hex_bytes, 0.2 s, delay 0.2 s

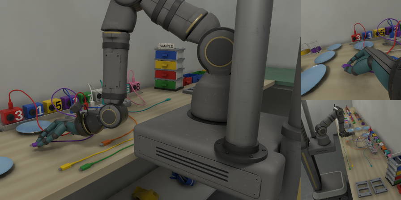R -295 298 658, -74 51 -44, -53 -4 85, 1, tips 13 30 105, 13 51 105, 5 37 60. Base. Camera 326, 0 26 96, 100 0 0

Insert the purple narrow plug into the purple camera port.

86A90364482C761555FFF8008008008008008008008017EC800800800
